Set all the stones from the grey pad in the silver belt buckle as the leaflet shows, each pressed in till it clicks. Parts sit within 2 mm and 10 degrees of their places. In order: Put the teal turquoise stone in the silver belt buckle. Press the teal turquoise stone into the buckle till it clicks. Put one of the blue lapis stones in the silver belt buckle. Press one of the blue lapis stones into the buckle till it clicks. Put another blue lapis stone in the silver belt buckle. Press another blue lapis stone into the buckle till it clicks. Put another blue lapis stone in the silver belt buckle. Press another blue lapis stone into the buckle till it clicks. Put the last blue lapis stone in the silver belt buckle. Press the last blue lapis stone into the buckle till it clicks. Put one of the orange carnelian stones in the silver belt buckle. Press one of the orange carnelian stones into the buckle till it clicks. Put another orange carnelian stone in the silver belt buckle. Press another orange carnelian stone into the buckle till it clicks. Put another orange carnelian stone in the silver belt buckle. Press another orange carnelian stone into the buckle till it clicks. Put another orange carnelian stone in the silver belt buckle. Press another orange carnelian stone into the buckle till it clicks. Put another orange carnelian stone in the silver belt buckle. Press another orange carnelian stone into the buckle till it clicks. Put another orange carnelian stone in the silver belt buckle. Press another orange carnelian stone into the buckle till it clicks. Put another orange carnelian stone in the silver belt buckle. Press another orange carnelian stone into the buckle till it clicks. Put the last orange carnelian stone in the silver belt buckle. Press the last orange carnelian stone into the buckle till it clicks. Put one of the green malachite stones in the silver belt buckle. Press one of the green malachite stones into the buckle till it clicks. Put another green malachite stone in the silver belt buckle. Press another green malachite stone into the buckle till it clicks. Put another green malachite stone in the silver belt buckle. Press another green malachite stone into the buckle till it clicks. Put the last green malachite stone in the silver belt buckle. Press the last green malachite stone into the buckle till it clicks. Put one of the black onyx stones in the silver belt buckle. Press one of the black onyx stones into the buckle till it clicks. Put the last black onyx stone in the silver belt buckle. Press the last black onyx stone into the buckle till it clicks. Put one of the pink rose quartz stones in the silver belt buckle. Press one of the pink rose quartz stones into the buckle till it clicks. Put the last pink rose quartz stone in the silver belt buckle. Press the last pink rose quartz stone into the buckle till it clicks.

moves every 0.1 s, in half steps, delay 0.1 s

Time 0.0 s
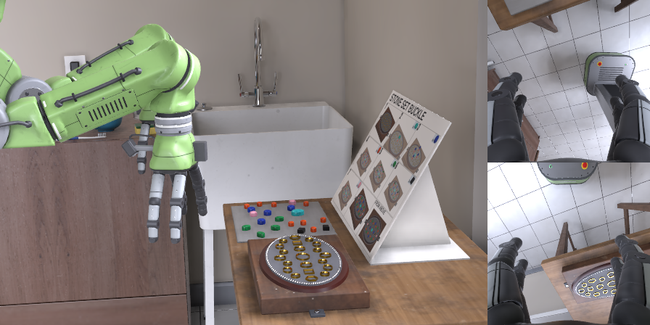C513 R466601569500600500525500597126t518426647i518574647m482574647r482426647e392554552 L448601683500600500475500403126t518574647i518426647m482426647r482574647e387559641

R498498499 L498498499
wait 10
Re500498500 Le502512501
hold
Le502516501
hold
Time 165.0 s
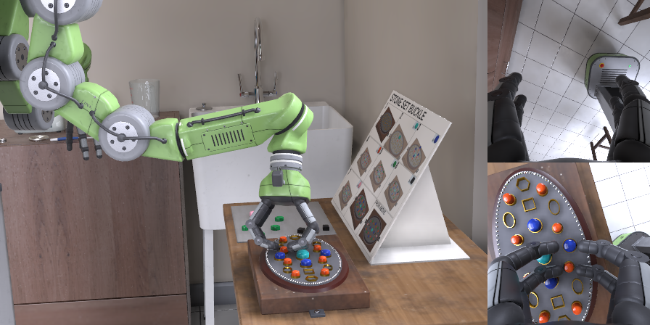C513 R509626595491591459402499521022t518481631i518519631m482518630r482483630e439574628 L384616791500600500547500412126t518574647i518426647m482426647r482574647e368576720

R497492497
R498484499
R498480499
R497482500
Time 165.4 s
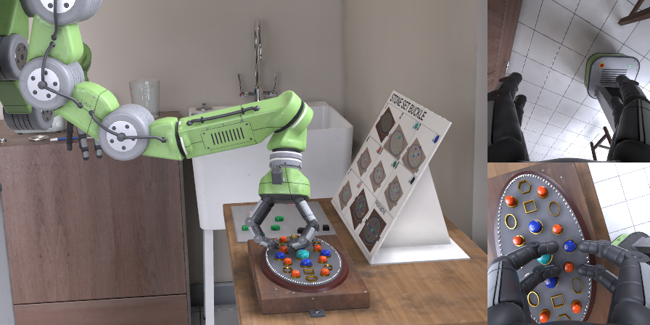C513 R509624595491591459402500521022t518481631i518519631m482519630r482481630e439573628 L384616791500600500547500412126t518574647i518426647m482426647r482574647e368576720

hold
hold
hold
R500500497t500504500i500497500m500498500r500502500
R499500494t500506500i500495500m500495500r500505500
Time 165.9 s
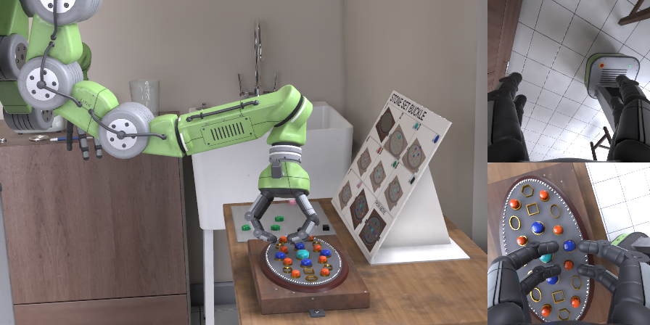C513 R509622595491591459402499521022t518481631i518519631m482519630r482481630e439573628 L384616791500600500547500412126t518574647i518426647m482426647r482574647e368576720

Ri500495500
R498500499t500503500i500495500m500495500r500505500
Rt500503500i500495500m500495500r500505500
Rt500503500i500495500m500495500r500505500
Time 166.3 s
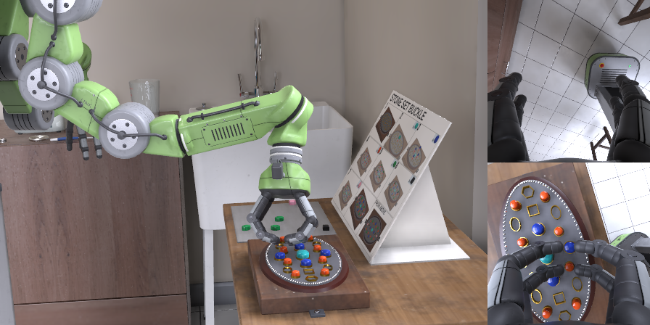C513 R509623594491591459402499521010t518487631i518513631m482513630r482487630e439573628 L384616791500600500547500412126t518574647i518426647m482426647r482574647e368576720

R498500499t500503500i500495500m500495500r500505500
R498502499t500504500i500495500m500495500r500505500
R497510497t500504500i500495500m500495500r500505500
R497518495t500504500i500496500m500496500r500504500
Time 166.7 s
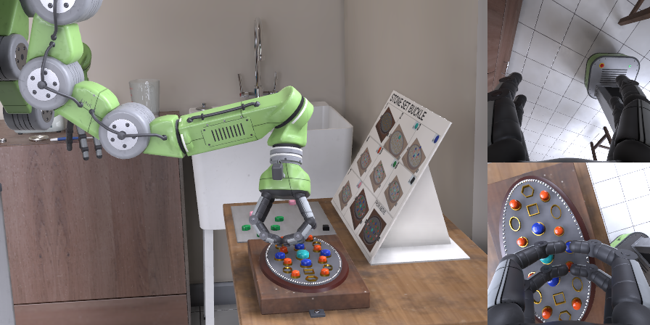C513 R509623594491591459402499521000t518491631i518507631m482508631r482493630e439573628 L384616791500600500547500412126t518574647i518426647m482426647r482574647e368576720

R495526493t500500499i500499499m500499500r500501500
R494532492500500500500t500504497i500492495m500492497r500508496
R494532492t500502498i500496497m500497500r500504499
hold
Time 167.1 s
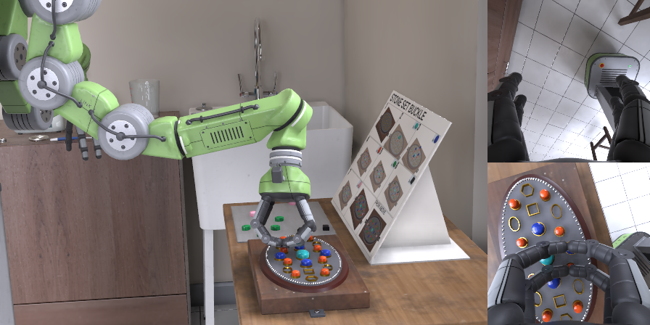C513 R510624594493591459402501521000t518493630i518505630m482507627r482494628e439574628 L384617792500600500547500412126t518574647i518426647m482426647r482574647e368576720

hold
hold
R493512497t500500499i500498499m500498503r500502502
R492496504t500496500i500505500m500503504r500496503
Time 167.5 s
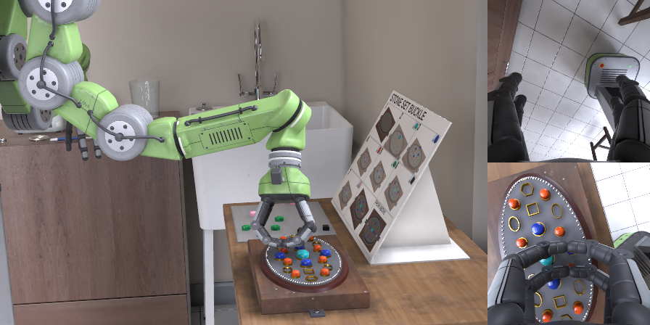C513 R510624593493591460402501520000t518493630i518505630m482507627r482494627e438574628 L384617792500600500547500412126t518574647i518426647m482426647r482574647e368576719

R490482522497494503500t500491500i500511500m500510503r500490502
R488470547499484502500t500490501i500513501m500512502r500489502
R486470571497474500500m500509501
R485484588497468500500t500497500i500505500
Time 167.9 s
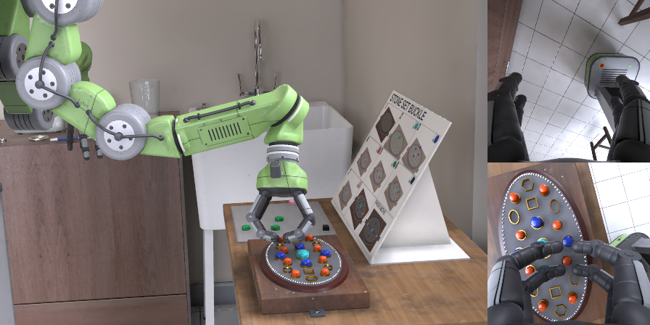C513 R508620600495591459401500514016t518483631i518516631m482515630r482484630e434573630 L385616791500600500547500412126t518574647i518426647m482426647r482574647e368576719

R484496595499466502500m500502500r500498500
R486500597502466501500
R487502595502466501500
R487506595502464501500
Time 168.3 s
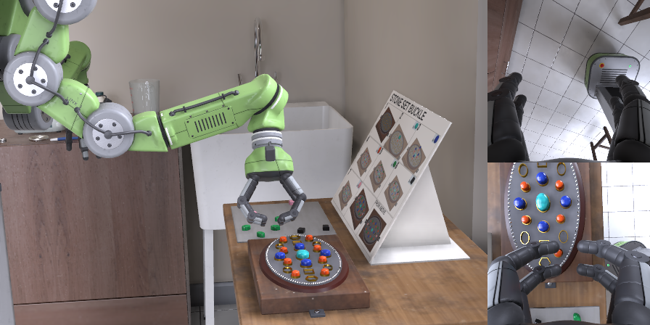C513 R506619619505590457401500489021t518481630i518519630m482518631r482481631e427574633 L384616792500600500547500412126t518574647i518426647m482426647r482574647e368576720

R487514592502464501500
R487524590503466500500
R489534576503466500500
R492540561503466500500
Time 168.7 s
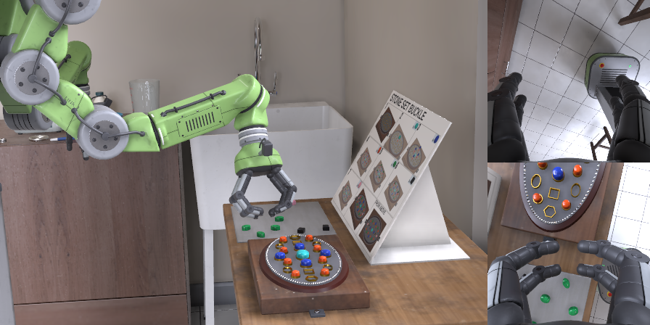C513 R504623638515590460406500465021t518481630i518519630m482519631r482481631e423576634 L384616791500600500547500412126t518574647i518426647m482426647r482574647e368576720

R495540537502470501500
R499534517503478500500
R499520504
R498508499501496498500
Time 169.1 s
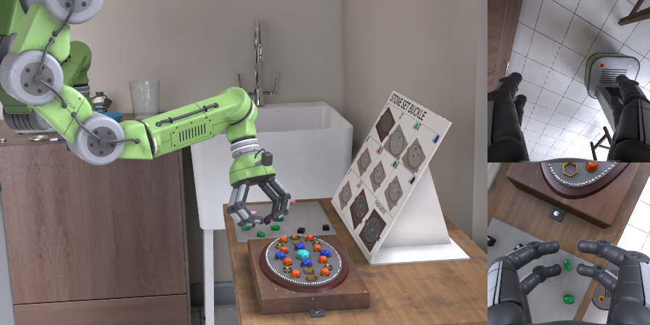C513 R503630646522591464415500448021t518481630i518519630m482519631r482481631e421578634 L384616792500600500547500412126t518574647i518426647m482426647r482574647e368576720

hold
R498500499500500500500
hold
R501510498500504500500
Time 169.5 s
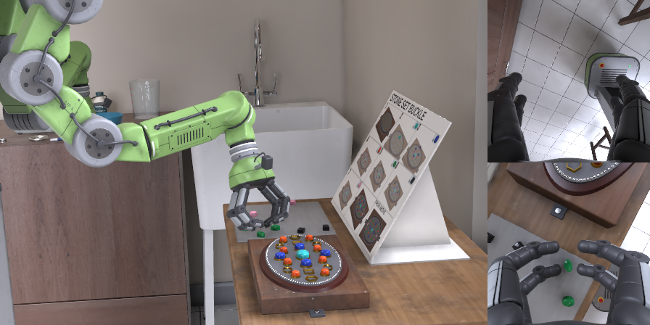C513 R503631646522591464415500448021t518481630i518519630m482519631r482481631e421578634 L384616791500600500547500412126t518574647i518426647m482426647r482574647e368576720

R501520498500508500500
R500522497
R500516497
R497512497
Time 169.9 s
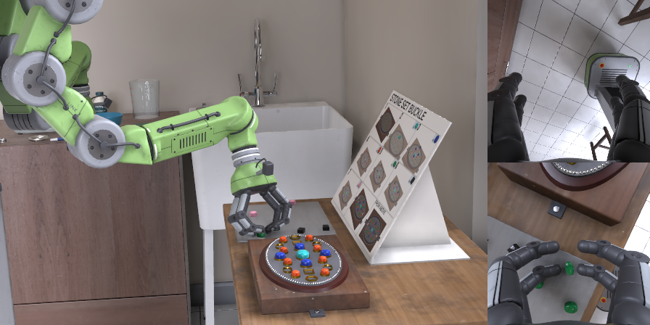C513 R504635645521591463413500451021t518481630i518519630m482519631r482481631e422579634 L384616791500600500547500412126t518574647i518426647m482426647r482574647e368576720

hold
hold
hold
Rt500504500i500497500m500498500r500502500
Rt500506500i500495500m500496500r500504500
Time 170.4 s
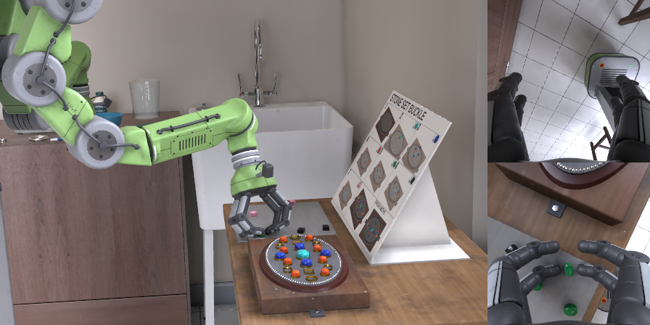C513 R504635645521591463413500451021t518482630i518519630m482518630r482481630e422579634 L384616791500600500547500412126t518574647i518426647m482426647r482574647e368576720

hold
R498502499t500503500i500495500m500496501r500504501
Rt500502500m500496501r500504501
Rt500499499i500498499m500498500r500502500
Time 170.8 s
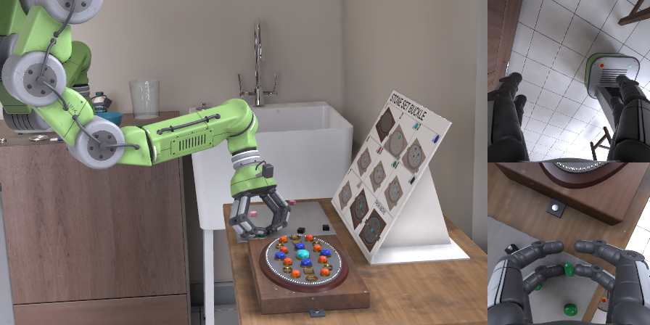C513 R504635646521591463413500451009t518487631i518513630m482514630r482485630e422579634 L384616791500600500547500412126t518574647i518426647m482426647r482574647e368576720

Rt500504497i500492496m500492496r500508496
Rt500508495i500487492m500487492r500513492
Ri500488492m500487492r500513492
Rt500503498i500494497m500489494r500511494
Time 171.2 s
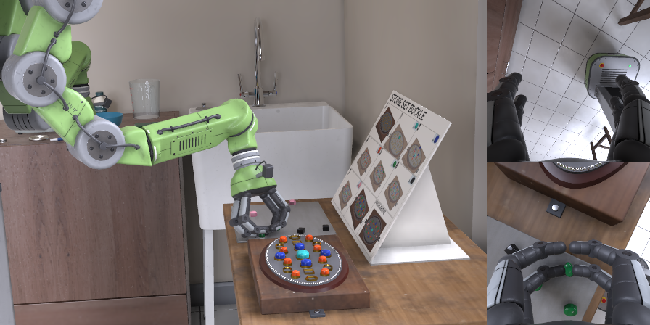C513 R504635645521591463413500451000t518492627i518505626m482512629r482487629e422579634 L384616791500600500547500412126t518574647i518426647m482426647r482574647e368576720

R498498499t500496504i500507505m500500502r500501502
R498492499
R498482496m500499502r500502502
R499464489500504500500
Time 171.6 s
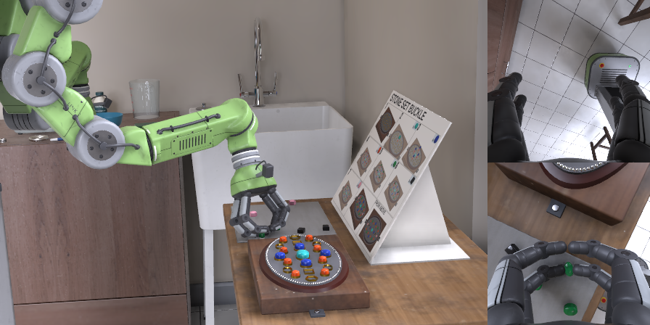C513 R503634645521591463413500451004t518489630i518510630m482513631r482487631e421579634 L384616791500600500547500412126t518574647i518426647m482426647r482574647e368576720

R502448476500510500500i500501500
R505442453500516500500m500497499r500503499
R505446427500520500500
R508460408500522500500r500503498
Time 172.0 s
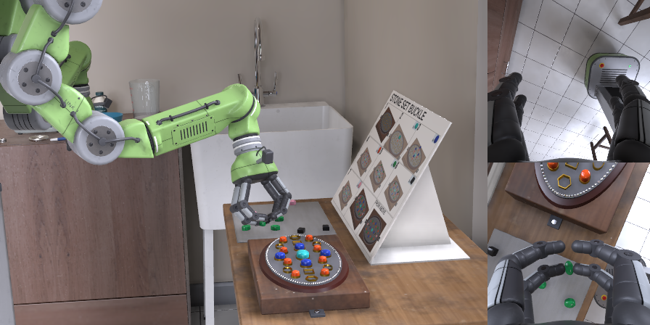C513 R504624639518591462410500457007t518488631i518511631m482513632r482487632e422576633 L384616792500600500547500412126t518574647i518426647m482426647r482574647e368576720

R510474399499522502500m500497498
R509486397499522502500m500496498r500504498
R509494397498522499500r500504498
R509498397498522499500m500496497r500504497
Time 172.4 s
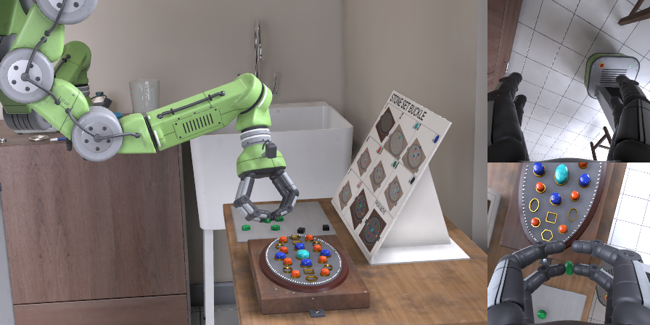C513 R506619618511591460404500472007t518488631i518512631m482513632r482488632e424575632 L384616791500600500547500412126t518574647i518426647m482426647r482574647e368576720

R509500397497522500500
R509498397497522500500
R509498397498522499500
R509500397498522499500m500495498
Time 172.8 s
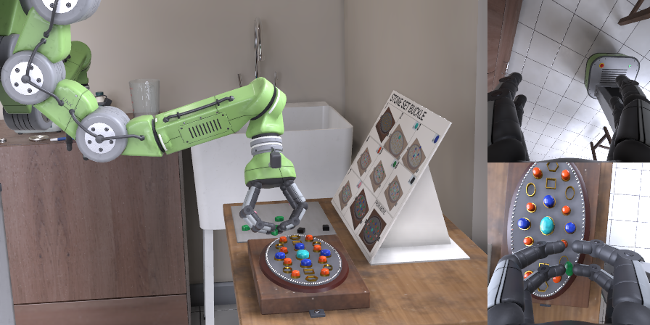C513 R508619597505591458401500487007t518488631i518512631m482512631r482488631e430575629 L384616791500600500547500412126t518574647i518426647m482426647r482574647e368576720

R508500398498522499500
R508502408498522499500r500505497
R506504423500522500500
R504510441497518500500
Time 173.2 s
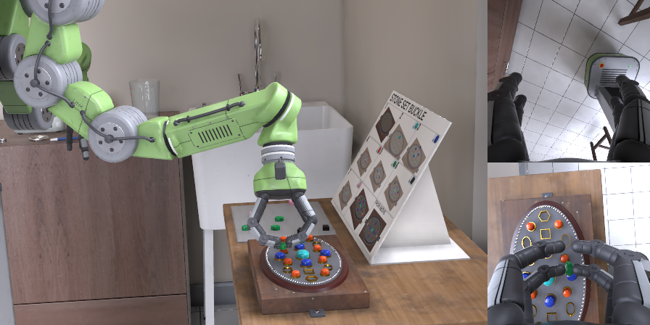C513 R509620578498591458400500503007t518488631i518512631m482512631r482488631e438574624 L384616791500600500547500412126t518574647i518426647m482426647r482574647e368576720

R502514463497512500500
R498510483498506499500
R498502496m500495497
Rm500494497r500506497
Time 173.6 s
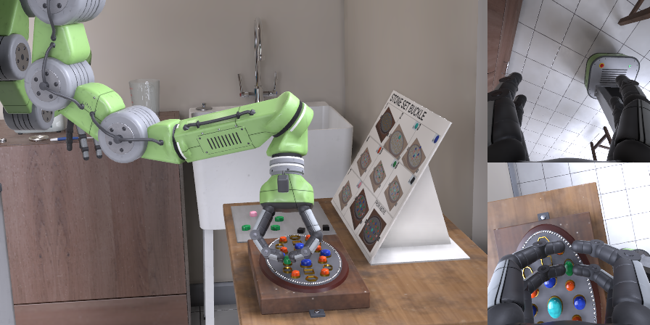C513 R510622571495591458401500511007t518488631i518512631m482512631r482488631e440574622 L384616791500600500547500412126t518574647i518426647m482426647r482574647e368576720

hold
hold
R499510502
R499518502
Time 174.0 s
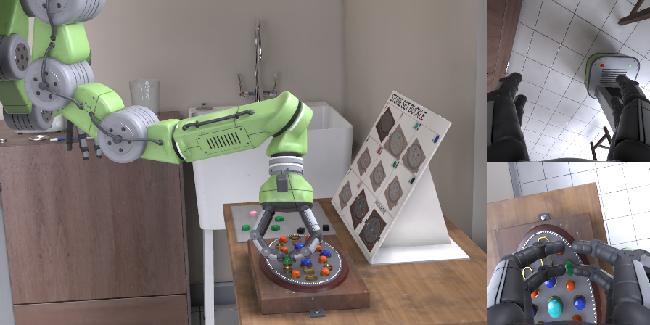C513 R510622571495591458401500511007t518488631i518512631m482512631r482488631e440574622 L384616791500600500547500412126t518574647i518426647m482426647r482574647e368576720

R497520500
R497514500
hold
R497504500m500494498r500506498
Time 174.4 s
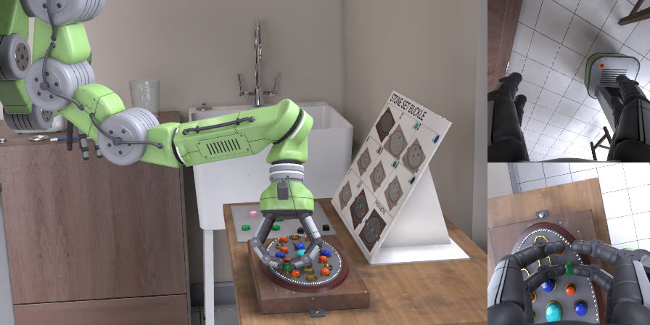C513 R510625571495591458401500511007t518488631i518512631m482512630r482488630e440575622 L384616791500600500547500412126t518574647i518426647m482426647r482574647e368576720

hold
Rm500493498r500507498
Rt500497499i500503500m500497498r500503498
Rt500492499i500508500m500502498r500498498
Rt500493500m500504499r500496499
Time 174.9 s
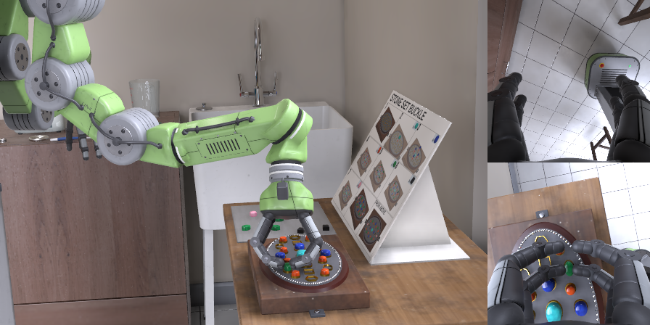C513 R510625571496591458401500511013t518485630i518514631m482513630r482487630e440575622 L384616791500600500547500412126t518574647i518426647m482426647r482574647e368576720

Rm500505499r500495499
Rm500505500r500495500
Rm500505501r500496501
Rm500502502r500498502
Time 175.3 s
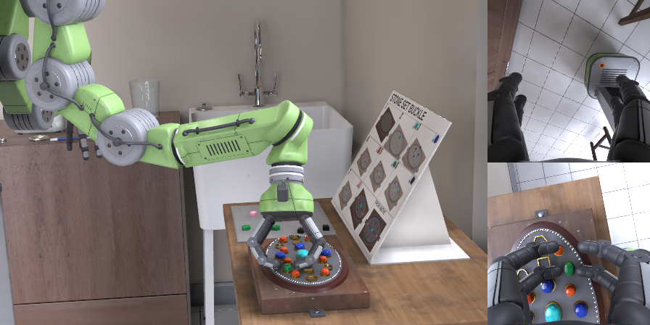C513 R510626571495591458401500511022t518481631i518519631m482518629r482482629e440575622 L384616791500600500547500412126t518574647i518426647m482426647r482574647e368576720

R498490499m500501502
R498484499
R498480499
R497482500
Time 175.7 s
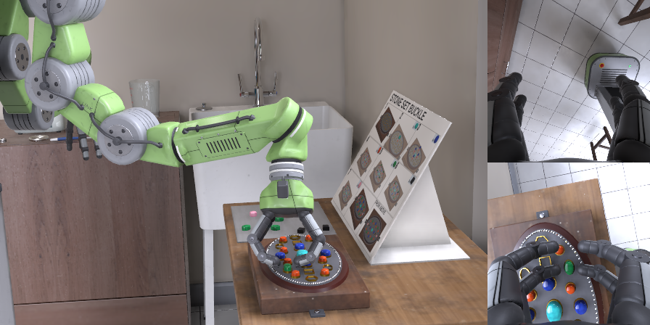C513 R510624571495591458401500511022t518481631i518519631m482519631r482481631e440574622 L384616791500600500547500412126t518574647i518426647m482426647r482574647e368576720

R497486500
hold
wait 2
R498500499t500505500i500495500m500495500r500505500
R500500497
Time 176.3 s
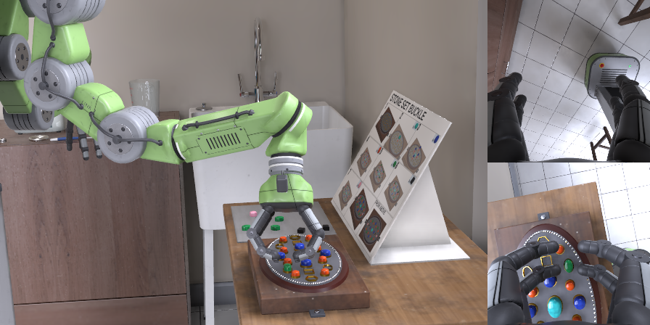C513 R510622571495591458401500511022t518481631i518519631m482519631r482481631e440574622 L384616791500600500547500412126t518574647i518426647m482426647r482574647e368576720

Rt500505500i500495500m500495500r500505500
R498500499t500503500i500495500m500495500r500505500
R497502500t500503500i500495500m500495500r500505500
Rt500503500i500495500m500495500r500505500
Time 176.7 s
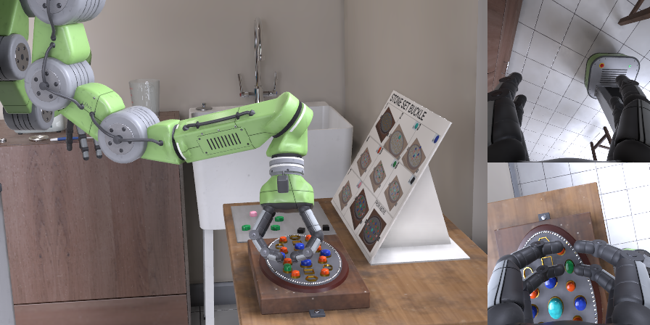C513 R510622571495591458401500511010t518487631i518513631m482513631r482488631e440574622 L384616791500600500547500412126t518574647i518426647m482426647r482574647e368576720

R499502502t500504500i500495500m500495500r500505500
R497502500t500504500i500495500m500495500r500505500
R497510497t500504500i500495500m500495500r500505500
R497518495t500504500
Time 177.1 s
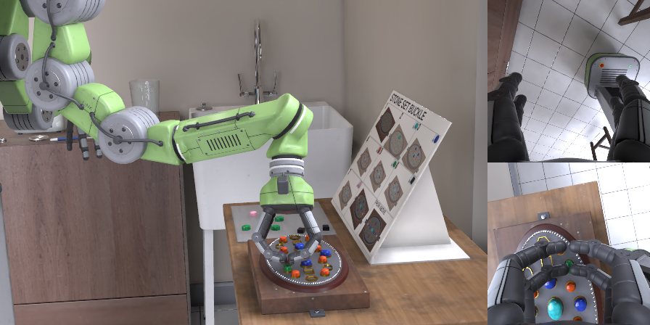C513 R510623571495591458401500511000t518492631i518507631m482507631r482493631e440574622 L384616791500600500547500412126t518574647i518426647m482426647r482574647e368576720

R497526495t500501498i500497498m500496498r500503498
R496534492t500503497i500494496m500493497r500506497
R496534492t500502498i500496497m500495499r500505499
R496530492500502503500t500502499
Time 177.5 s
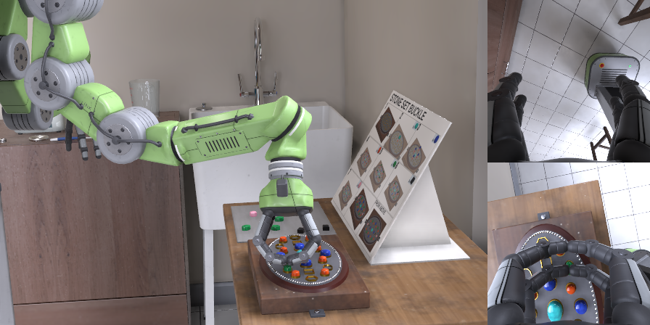C513 R510624570497591458401501511000t518493630i518505630m482507628r482494628e441575622 L383617792500600500547500412126t518574647i518426647m482426647r482574647e368576720

Rr500504501
R497528495
R497526495i500497499
R494512498t500498500i500502500m500499503r500500503
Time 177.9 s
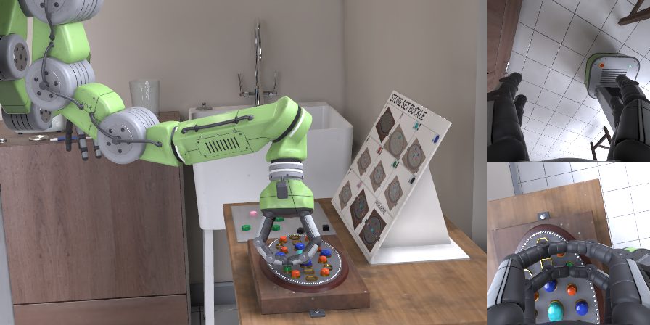C513 R510624570497591459401501511000t518493630i518505630m482507627r482494627e441574621 L384617792500600500547500412126t518574647i518426647m482426647r482574647e368576719

R493496505t500492501i500509500m500506503r500492503
R490482525497506503500t500488502i500513500m500512503r500488503
R486468553497510500500t500491500m500512502r500488502
R480470579497516500500
